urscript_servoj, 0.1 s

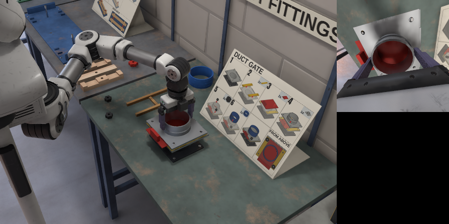R joints -47 99 84 114 80 91 23, 680 -79 111, 0 0 -100, 100 0 0, 110. Torso joints 629. Base. Camera 88 -928 1030, 42 64 -65, 84 -54 1
servoj([-0.8277, 1.7284, 1.4746, 1.9854, 1.3918, 1.5965, 0.4026])
rq_move(0)
set_torso([0.629])
set_base([0.000, 0.000, 0.0000])

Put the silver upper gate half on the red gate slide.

servoj([-0.8279, 1.7312, 1.4702, 1.9845, 1.3874, 1.5993, 0.4029])
set_base([0.000, 0.000, 0.0001])
